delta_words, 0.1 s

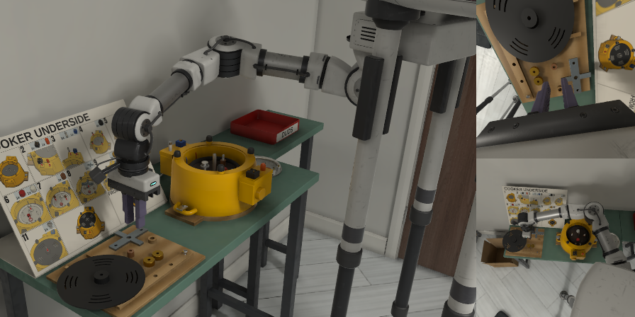R -205 593 981, -1 100 -1, -83 0 56, 23. Base. Camera 1447, 2 41 91, 100 -4 0

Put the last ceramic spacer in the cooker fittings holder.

R right 24 up 39 away 42 tipright 1 B500500500
